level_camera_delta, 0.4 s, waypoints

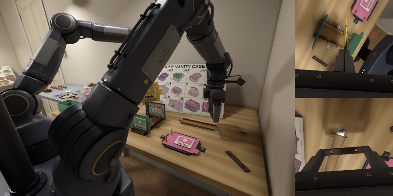R 266 287 546, 0 100 0, -19 0 -98, 89. L -19 155 649, 4 95 -30, -16 -29 -94, 1. Base. Camera 369, -2 33 94, 100 7 0

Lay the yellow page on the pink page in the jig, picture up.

R406496477499521501493 L517493542467454502499 B500500500
